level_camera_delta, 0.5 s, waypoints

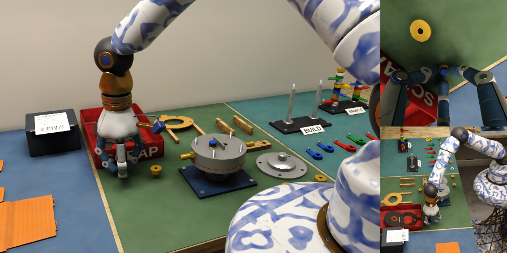R -140 405 642, 0 100 0, -72 0 -69, 23, tips 0 -20 146, 17 10 146, -16 9 146. Base. Camera 429, 1 42 91, 100 -3 0

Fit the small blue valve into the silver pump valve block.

R500502500500500500492t500504500i496498500m504498500 B500500500
